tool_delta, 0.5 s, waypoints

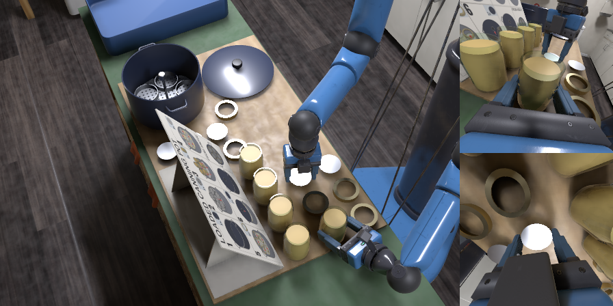R 115 1252 789, 0 100 0, -100 0 -7, 62. L 185 1238 617, -60 32 74, 78 0 63, 67. Base. Camera 1288, -5 82 57, 100 6 0

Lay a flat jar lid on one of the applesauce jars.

R566492428508507479495 L500500500500500500490 B500500500
